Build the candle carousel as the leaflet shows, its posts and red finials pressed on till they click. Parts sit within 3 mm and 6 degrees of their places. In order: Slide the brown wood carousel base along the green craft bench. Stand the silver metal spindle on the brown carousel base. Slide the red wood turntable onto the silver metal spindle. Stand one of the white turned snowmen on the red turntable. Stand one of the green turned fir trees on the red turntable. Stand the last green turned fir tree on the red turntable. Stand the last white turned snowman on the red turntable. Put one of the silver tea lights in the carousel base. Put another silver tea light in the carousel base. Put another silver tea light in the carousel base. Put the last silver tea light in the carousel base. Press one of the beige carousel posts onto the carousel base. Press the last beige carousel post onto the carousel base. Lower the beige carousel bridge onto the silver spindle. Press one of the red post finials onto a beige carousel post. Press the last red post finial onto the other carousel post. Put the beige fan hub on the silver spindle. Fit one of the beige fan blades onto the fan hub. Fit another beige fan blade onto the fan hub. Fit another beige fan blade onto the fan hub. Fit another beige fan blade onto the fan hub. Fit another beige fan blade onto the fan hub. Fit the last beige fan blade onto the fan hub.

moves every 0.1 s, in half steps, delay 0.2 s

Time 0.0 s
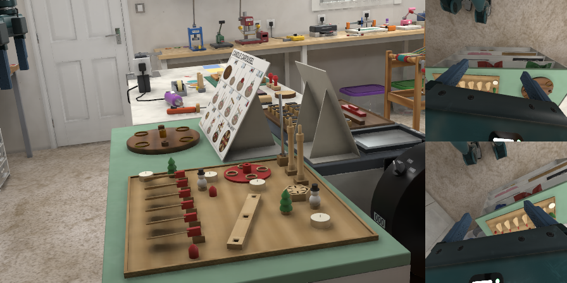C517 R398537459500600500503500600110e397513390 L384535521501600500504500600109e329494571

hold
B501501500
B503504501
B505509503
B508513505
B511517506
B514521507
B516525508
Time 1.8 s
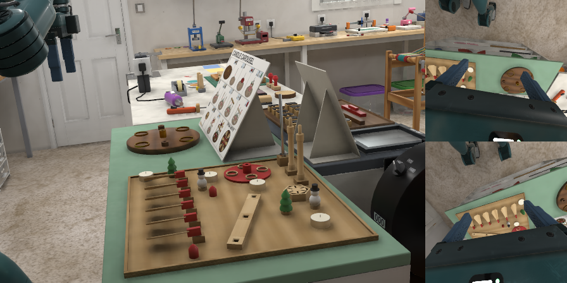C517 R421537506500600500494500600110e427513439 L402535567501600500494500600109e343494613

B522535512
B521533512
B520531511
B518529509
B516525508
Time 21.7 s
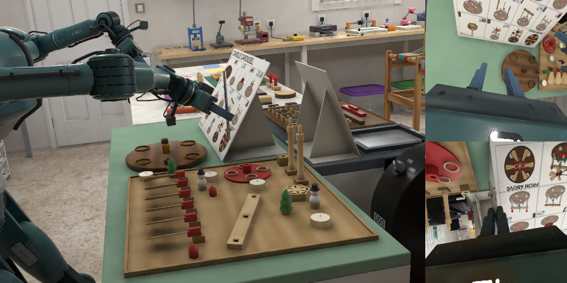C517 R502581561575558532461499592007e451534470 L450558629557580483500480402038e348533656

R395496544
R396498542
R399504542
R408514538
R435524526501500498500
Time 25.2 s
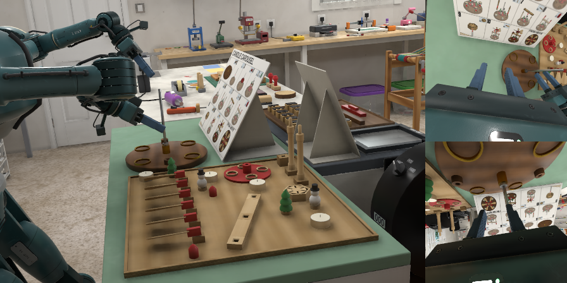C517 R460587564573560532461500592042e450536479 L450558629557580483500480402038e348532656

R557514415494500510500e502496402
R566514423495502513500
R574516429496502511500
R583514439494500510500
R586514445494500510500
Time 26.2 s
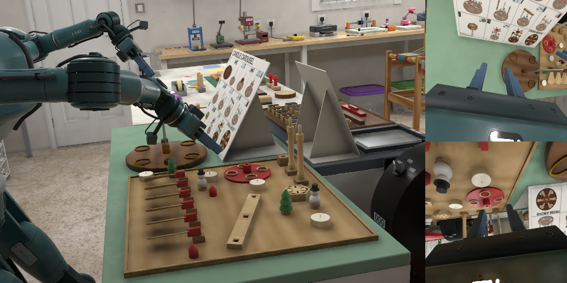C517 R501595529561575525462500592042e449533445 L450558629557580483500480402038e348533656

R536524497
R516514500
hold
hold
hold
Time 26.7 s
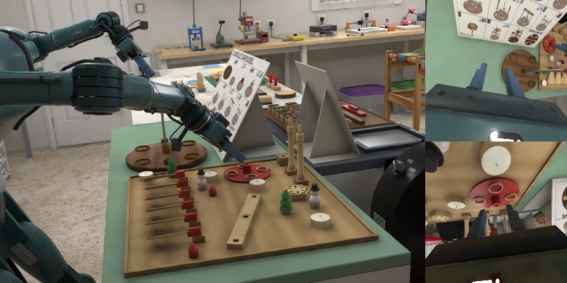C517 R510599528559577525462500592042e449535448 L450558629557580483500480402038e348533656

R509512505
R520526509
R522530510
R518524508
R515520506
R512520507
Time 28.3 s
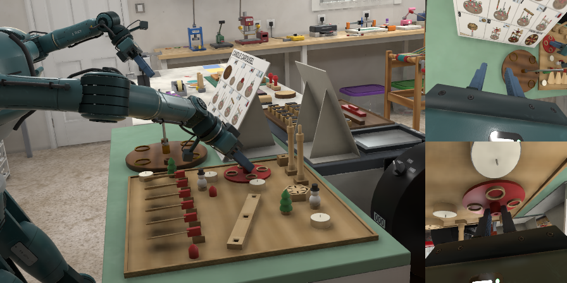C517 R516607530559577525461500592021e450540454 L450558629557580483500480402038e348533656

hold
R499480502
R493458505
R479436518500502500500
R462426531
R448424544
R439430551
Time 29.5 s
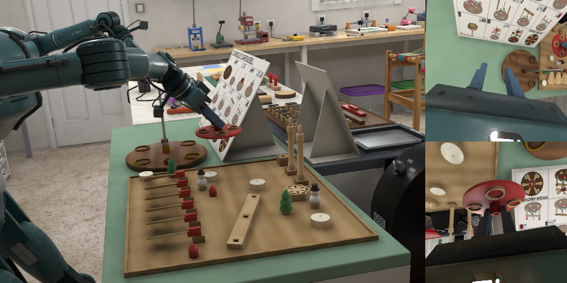C517 R496578546560576524463500593021e451523461 L450558629557580483500480402038e348533656

R436434553500502500500
R436434553
R436434553500502500500
R436436553
R434442557
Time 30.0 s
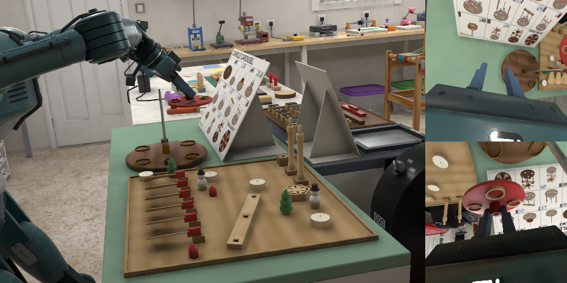C517 R479560560560577523464500593021e448512474 L450558629557580483500480402038e348533656

R432464556
R437490552500502500500
R460514535
R482528515
R496522503
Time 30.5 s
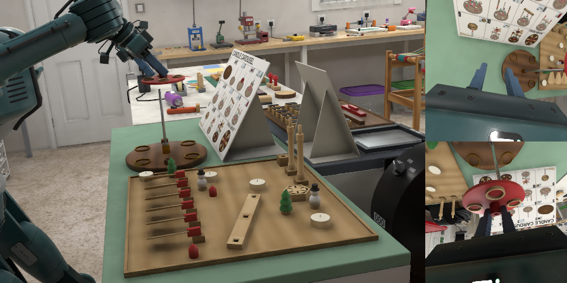C517 R462551575560577522466500594021e443507489 L450558629557580483500480402038e348533656

hold
L500500500
hold
R500500500
R502506501
R502510501
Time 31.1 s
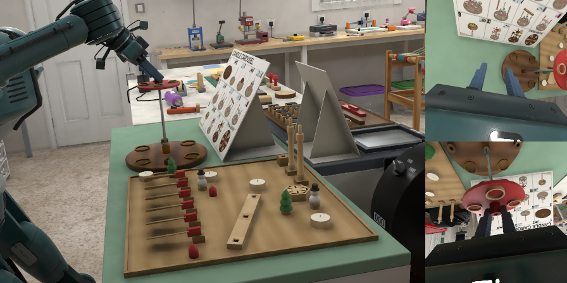C517 R461555576560577522466500594021e443508490 L450558629557580483500480402038e348533656

R500512500
R500514500
R500516500
R500514500
R498508499
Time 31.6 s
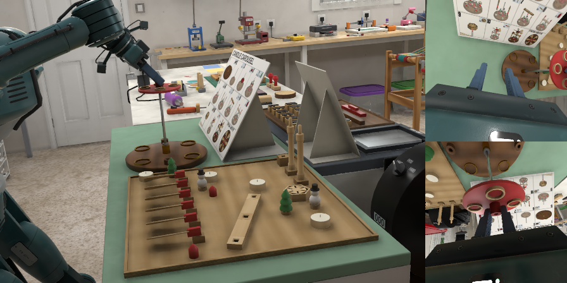C517 R461558576560577522466500594021e444510490 L450558629557580483500480402038e348533656

hold
R500500500
hold
R499504502
R499524502
R500546500
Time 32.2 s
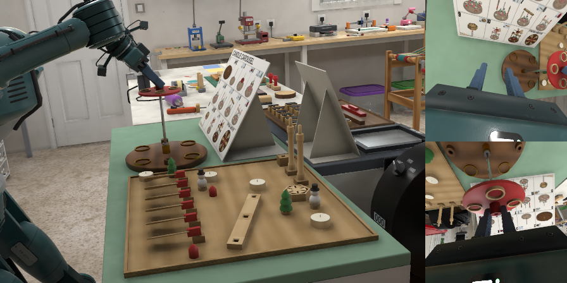C517 R461559576560577522466500594021e444510490 L450558629557580483500480402038e348533656

R500562500
R499570502
R498572499
R498572499
R500572500
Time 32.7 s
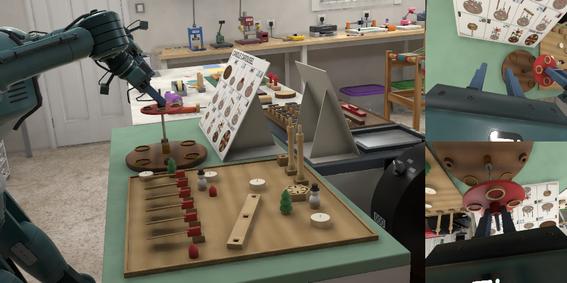C517 R461576576560577522466500594021e445518492 L450558629557580483500480402038e348533656

R500572500
R500562500
R500550500501498498500
R498538499
R498528499500500500500
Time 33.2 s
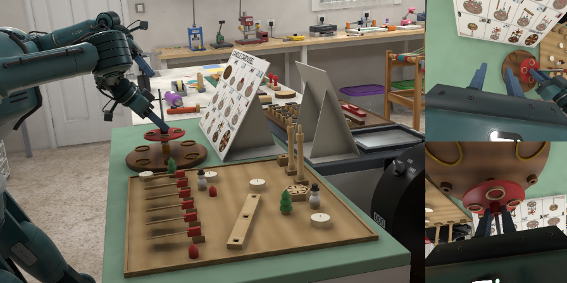C517 R461593576560577522465500594021e446527494 L450558629557580483500480402038e348533656

R500514500
R500504500
hold
hold
R499502502499500502514
hold
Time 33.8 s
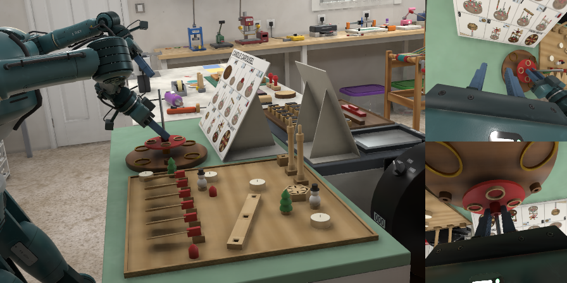C517 R461596576561576523465500594021e446529495 L450558628557580483500480402038e348533656

hold
hold
hold
hold
hold
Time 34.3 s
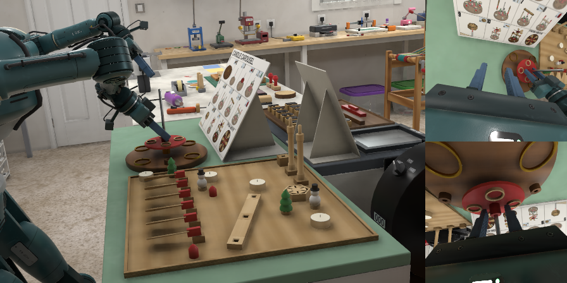C517 R461597576560577522465500594035e446529495 L450558629557580483500480402038e348533656

R488482493
R475462484502502501503
R481456457511510509500
R493462432521520519500
R505478418526530526500
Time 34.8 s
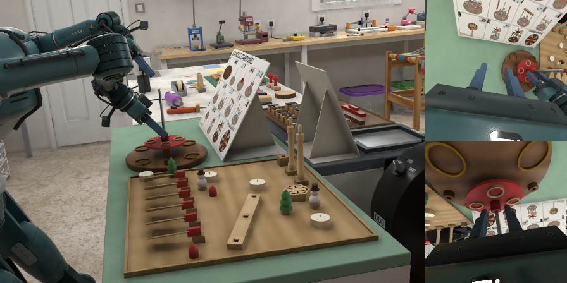C517 R457592574560577523466498594038e447525490 L450558629557580483500480402038e348533656

R509494418529534530500
R511502424530536533500
R511502428529536535500
R512504433527538534500
R515504437525538533500
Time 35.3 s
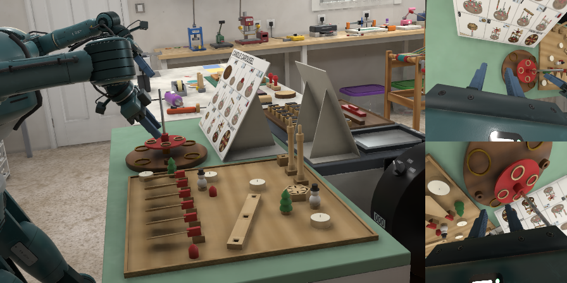C517 R459588553546584528499469595038e451529462 L450558629557580483500480402038e348533656

R516502438523538533500
R518502439522538535500
R521502443521538537500
R524502445519538536500
R529502445516538537500
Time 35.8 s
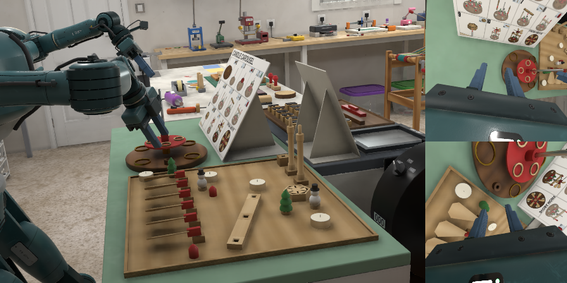C517 R463588534527590535548456576038e447536439 L450558629557580483500480402038e348533656

R532500447516538537500
R537500447513538537500
R539502446511540538500
R544502447510540540500
R548502447508538539500
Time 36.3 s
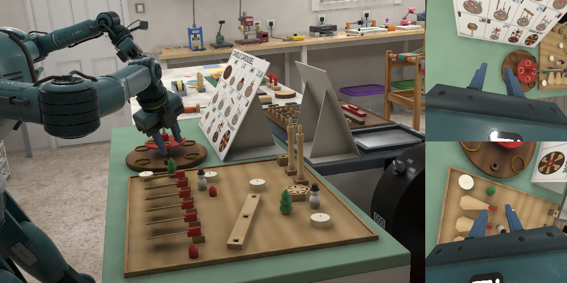C517 R471588521511591541581468549038e440540427 L450558629557580483500480402038e348533656

R555506444506538538500
R557512447505534535500
R543522464503524523500
R526530487500512512500
R510520499
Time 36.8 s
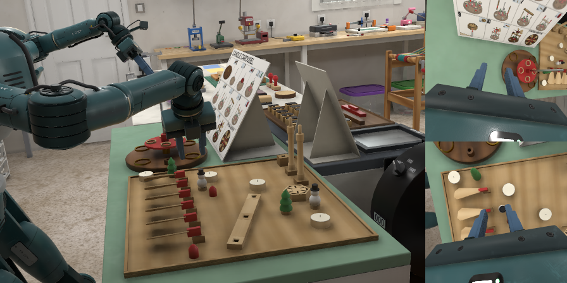C517 R485590507494589546599498516038e439542425 L450558629557580483500480402038e348533656

R502508501500500500500
hold
R501500498
R502502501
R500514509
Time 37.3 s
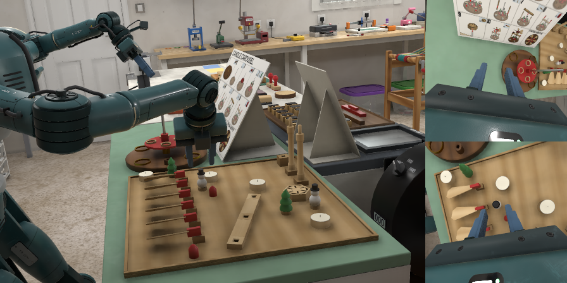C517 R487594506493588546599501513038e439544426 L450558628557580483500480402038e348533656

R497528514
R496530516
R498528515
R498526515
R498522512
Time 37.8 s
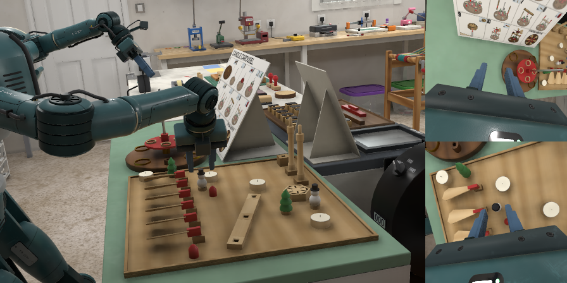C517 R487599509493588546599501513038e440546428 L450558629557580483500480402038e348533656

R499512506
hold
hold
R500500500500500500470
hold
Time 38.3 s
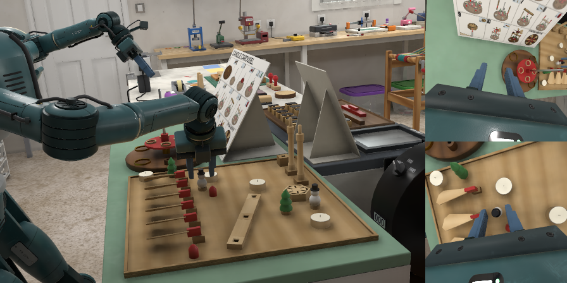C517 R486603511493588546599501513038e441548429 L450558629557580483500480402038e348533656

hold
hold
hold
hold
hold
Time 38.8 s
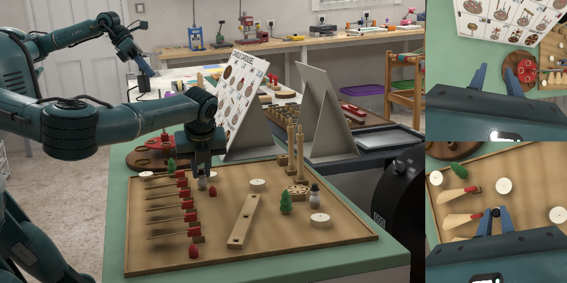C517 R486603511493588546599501513018e441548429 L450558629557580483500480402038e348533656

hold
R500480504e503482499
R498460512
R491450541
R480454572
R477464590
R475472598
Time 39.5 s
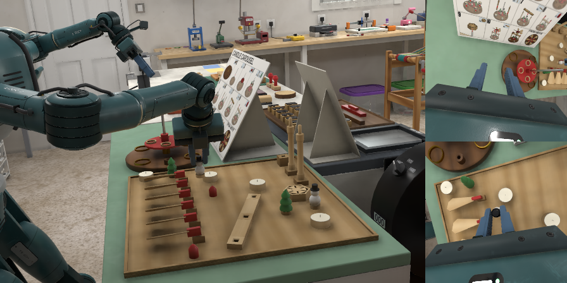C517 R484594520493588546599501513018e444543433 L450558628557580483500480402038e348533656

R473478602
R473480602501500498500
R473480602
R474478603
R474478603
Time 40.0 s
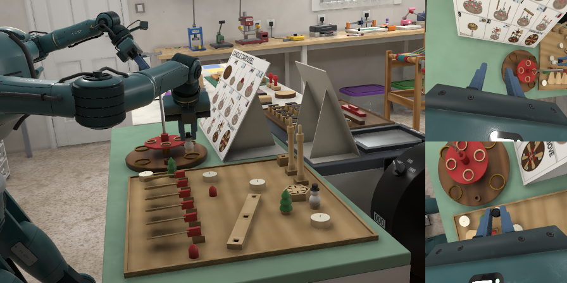C517 R477587547493589546599500514018e450540452 L450558629557580483500480402038e348533656

R473482602
R475488598
R477498590
R484514562
R490524534
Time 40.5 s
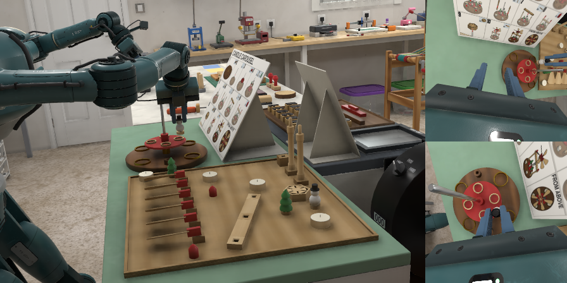C517 R470584573493589546599500514018e451538476 L450558629557580483500480402038e348533656

R498518512
hold
hold
hold
R500504500
R500508500
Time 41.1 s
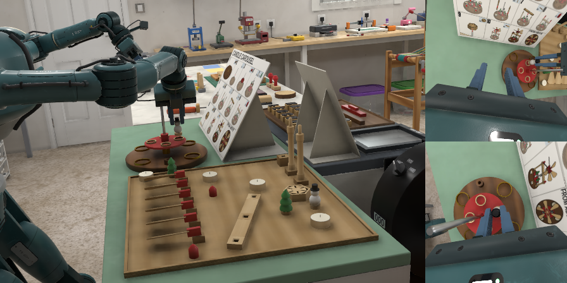C517 R469587578494588546599500514018e450539480 L450558629557580483500480402038e348533656

R500510500
R500510500
R500512500
R498512499
R500508500
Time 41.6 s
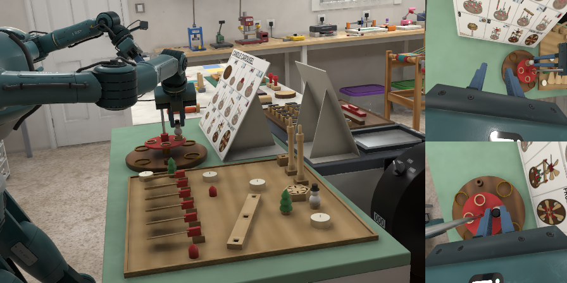C517 R469589578494588546599500514018e450541480 L450558629557580483500480402038e348533656

hold
R500500500
hold
R500500500500500500515
R500500500500500500512
hold
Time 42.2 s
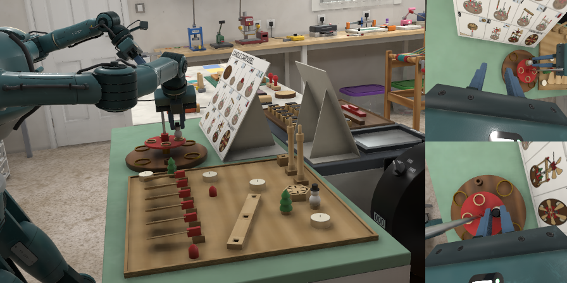C517 R469590578494588546599500514018e450541480 L450558629557580483500480402038e348533656

hold
hold
hold
R501480489
R502462476500502500510
R499458453500512500500
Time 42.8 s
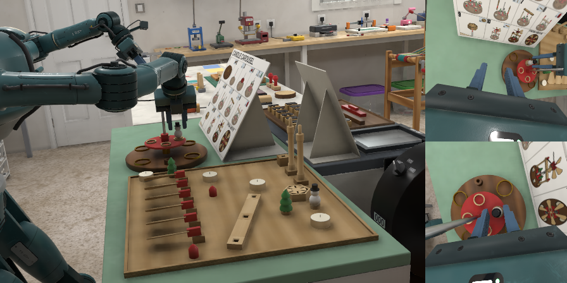C517 R469589577494588546599500514030e450540480 L450558629557580483500480402038e348533656

R494468437500524500500
R491484431501530498500
R488500431501534498500e500480422
R489510434501536498500
R491512438503536499500
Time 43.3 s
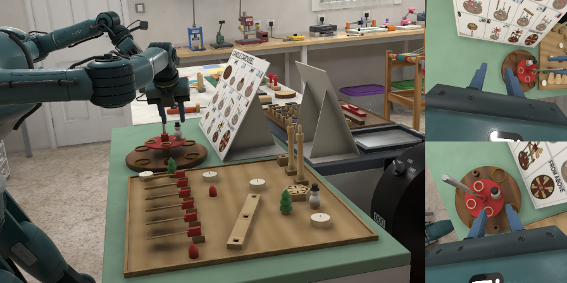C517 R467583561505588547600498492040e451534461 L450558628557580483500480402038e348533656

R490512440505536498500
R490512440505534498500
R490514440505534498500
R490516437507534499500
R491520435510534499500
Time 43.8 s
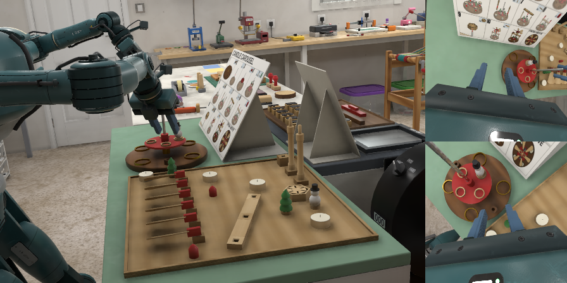C517 R465586545522586546592498460040e448534444 L450558629557580483500480402038e348533656

R494526437508530498500
R498532458505522498500
R504532481503512499500
R505522496
hold
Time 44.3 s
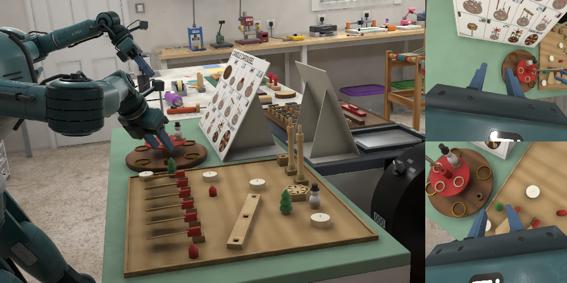C517 R464593532534582546580500440040e443540432 L450558628557580483500480402038e348533656

R500500500500500500500
hold
R501502503
R507512508
R510524515e506510517
R512530516e506512517
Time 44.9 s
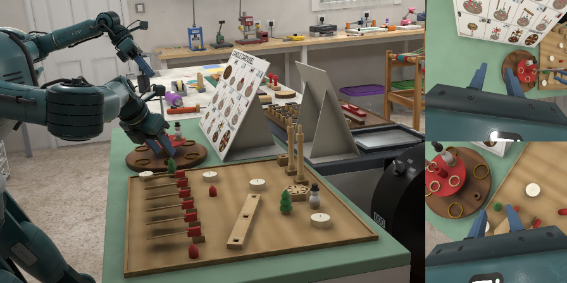C517 R464595533535582546580500439040e443541432 L450558629557580483500480402038e348533656

R510528515e506512515
R510524515e505512512
R509520512e504508509
R505512507e502508505
Re500504500
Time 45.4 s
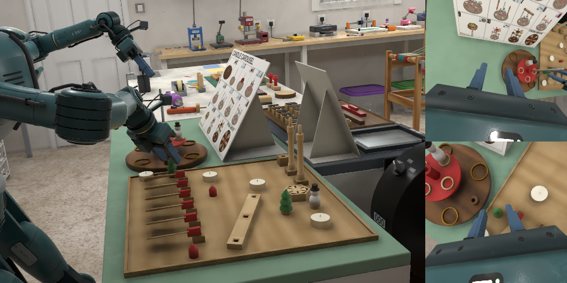C517 R467602537535582546580500440040e445544437 L450558629557580483500480402038e348533656

hold
R500500500502500501468
hold
R501500498500500500500
hold
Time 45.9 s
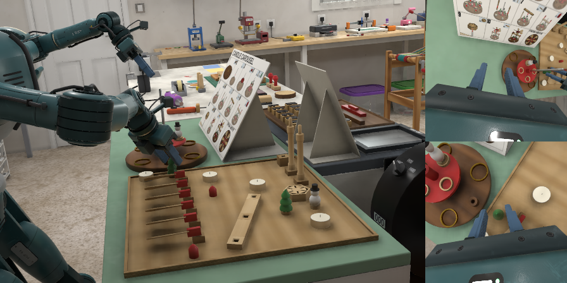C517 R467602537534582546580501439028e445545437 L450558629557580483500480402038e348533656

hold
hold
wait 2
R499482502
R494462506500502500500
R478446520500508500500
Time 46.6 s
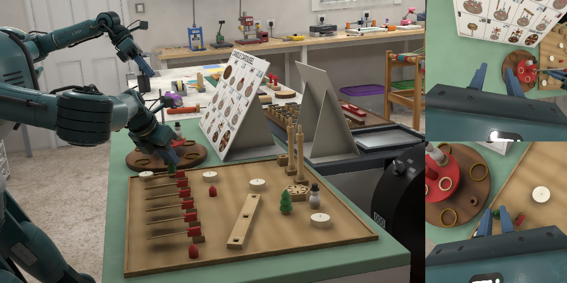C517 R467602537534582546580501439017e445544437 L450558629557580483500480402038e348533656

R459442537500514500500
R448448551500518500500e524476568
R444456563500522500500e525476590
R452462574500526500500
R466464582499526502500
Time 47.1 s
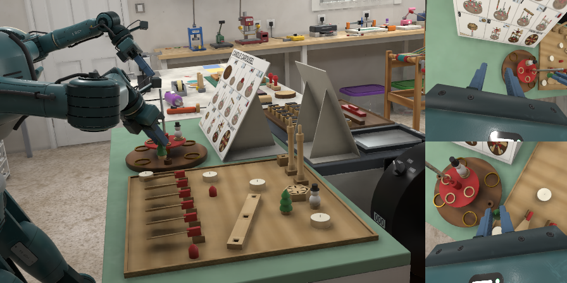C517 R459588545539582542572501431017e450539451 L450558629557580483500480402038e348533656

R481466588501526503500
R492470592502528501500
R502478595501526498500
R512490594501524498500
R524512580502520501500
